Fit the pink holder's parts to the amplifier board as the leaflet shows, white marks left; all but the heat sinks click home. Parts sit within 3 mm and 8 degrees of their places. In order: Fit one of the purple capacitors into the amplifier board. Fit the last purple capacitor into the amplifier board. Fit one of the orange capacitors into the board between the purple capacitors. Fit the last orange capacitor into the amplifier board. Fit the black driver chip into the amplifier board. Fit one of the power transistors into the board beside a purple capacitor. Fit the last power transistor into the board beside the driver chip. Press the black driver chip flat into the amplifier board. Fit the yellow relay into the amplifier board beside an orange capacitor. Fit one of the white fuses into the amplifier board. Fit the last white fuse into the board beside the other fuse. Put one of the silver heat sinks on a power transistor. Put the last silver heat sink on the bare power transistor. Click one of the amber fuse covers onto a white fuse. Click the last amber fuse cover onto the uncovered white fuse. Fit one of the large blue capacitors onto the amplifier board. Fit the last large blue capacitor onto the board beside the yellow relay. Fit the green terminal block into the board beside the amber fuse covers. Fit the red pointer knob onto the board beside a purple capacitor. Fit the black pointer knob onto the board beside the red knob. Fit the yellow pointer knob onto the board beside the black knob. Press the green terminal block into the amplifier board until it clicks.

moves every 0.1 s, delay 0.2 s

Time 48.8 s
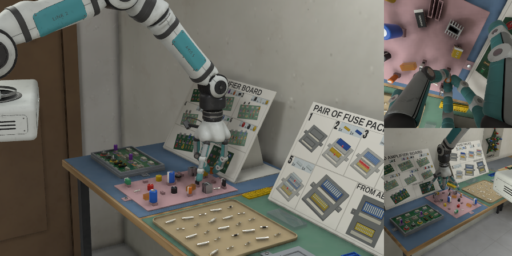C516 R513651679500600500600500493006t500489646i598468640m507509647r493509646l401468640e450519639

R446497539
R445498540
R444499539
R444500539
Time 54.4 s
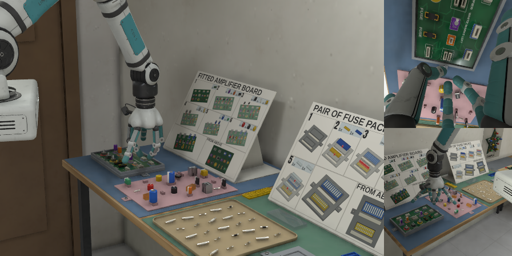C516 R466648697499600501598501482019t500483646i612464630m510514647r490514647l389464631e426503651

R537500442499502499500
R537501443499502499500
R536501445500502499500
R534502449500502500500
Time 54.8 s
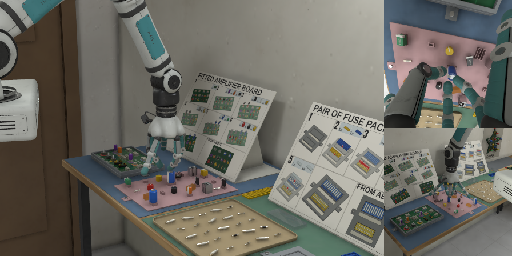C516 R482648671500600500598500479019t500483646i612464630m510514647r490514647l389464631e436500639

R525502461499502500500
R516502474
R507501487
hold
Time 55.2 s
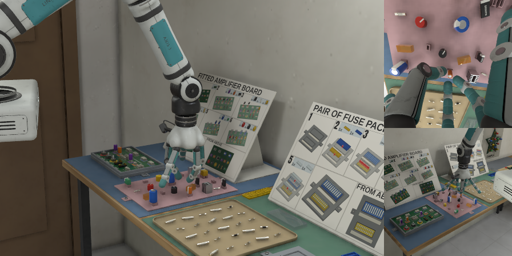C516 R495649652499600501597501476019t500483646i612464630m510514647r490514647l389464631e444501627

hold
hold
R502503501500501499500
R503508502
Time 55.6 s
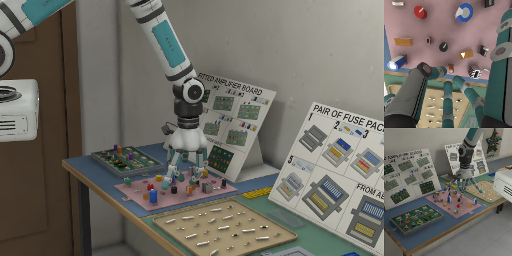C516 R496650650500600500597500476019t500483646i612464630m510514647r490514647l389464631e446502626

R502512502
R501513501
R500511500
R500507499
